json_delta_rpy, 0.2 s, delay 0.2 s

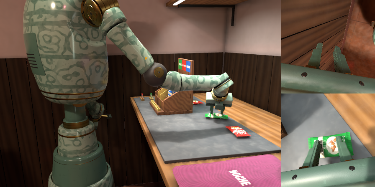R 528 -440 847, 50 37 -78, 59 -80 0, 35. L 205 230 646, 16 58 -80, -57 -61 -56, 26. Base. Camera -414 -1008 1179, 62 75 -22, 77 -64 -2

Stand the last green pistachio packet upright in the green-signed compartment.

{"right": {"position": {"x": -6.9, "y": -10.8, "z": 0.0}}}
